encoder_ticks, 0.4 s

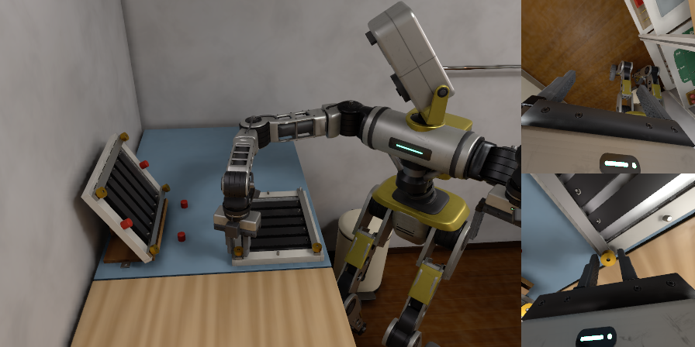R joints 85 40 -84 77 -94 92 -167, 532 -240 47, 0 0 -100, -41 91 0, 33. L joints 125 75 -91 124 117 -111 50, 300 300 222, 0 0 -100, -7 -100 0, 110. Torso joints 331. Base. Camera 1129 361 818, -64 -56 -53, -66 75 0
3020,2503,1089,2928,980,3094,144,33,3465,2903,1012,3462,3375,787,2619,110,331,0,0,2048

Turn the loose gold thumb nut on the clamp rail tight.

3012,2503,1102,2929,972,3100,610,18,3466,2903,1012,3462,3376,786,2619,110,331,0,0,2048
